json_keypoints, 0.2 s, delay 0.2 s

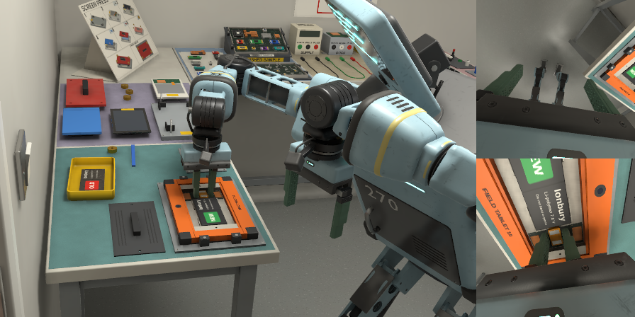R 389 -363 27, 0 -1 -100, 93 -38 1, 24. L 431 34 192, 0 0 -100, 0 -100 0, 110. Base. Camera 1082 621 713, -56 -70 -44, -80 59 8
{"right": {"points": [388.3, -361.9, 147.0, 368.2, -354.3, 26.9, 409.3, -370.9, 27.1]}, "left": {"points": [430.8, 34.2, 312.5, 430.8, -30.9, 192.5, 430.7, 99.1, 192.4]}, "base": [0.0, 0.0, 0.000]}

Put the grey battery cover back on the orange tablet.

{"right": {"points": [388.3, -361.8, 152.5, 363.8, -352.4, 32.4, 413.6, -372.6, 32.7]}, "left": {"points": [430.8, 34.3, 312.4, 430.8, -30.8, 192.4, 430.7, 99.2, 192.3]}}
